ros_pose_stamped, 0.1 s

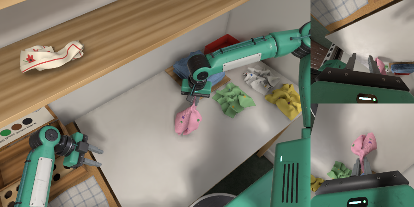R 524 -103 185, 0 1 -100, 69 72 1, 10. L 527 343 180, -32 -50 -81, 84 -54 0, 38. Base. Camera 134 279 938, 52 -26 -81, -53 -84 -7
right_pose: {position: {x: 0.5239, y: -0.1028, z: 0.1845}, orientation: {x: -0.373, y: -0.928, z: -0.003, w: 0.000}}
right_gripper: {position: 0.0103}
left_pose: {position: {x: 0.5271, y: 0.3426, z: 0.1803}, orientation: {x: 0.833, y: 0.459, z: -0.272, w: 0.148}}
left_gripper: {position: 0.0383}
base: {forward: 0.0000, left: 0.0000, turn_left: 0.000}

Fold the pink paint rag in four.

right_pose: {position: {x: 0.5269, y: -0.1409, z: 0.1863}, orientation: {x: -0.440, y: -0.898, z: -0.003, w: 0.000}}
right_gripper: {position: 0.0059}
left_pose: {position: {x: 0.5273, y: 0.3425, z: 0.1808}, orientation: {x: 0.833, y: 0.459, z: -0.272, w: 0.148}}
